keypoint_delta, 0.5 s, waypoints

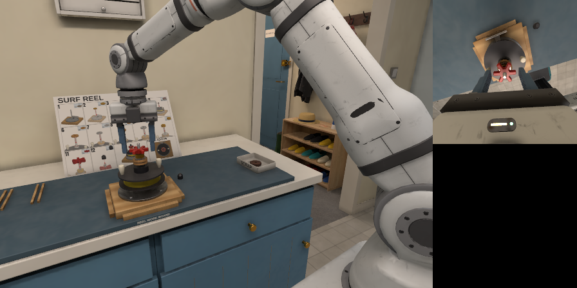R -210 217 633, 0 100 0, 98 0 22, 61. Camera 381, 0 31 95, 100 1 0

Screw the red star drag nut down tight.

R499501500540499509462499492
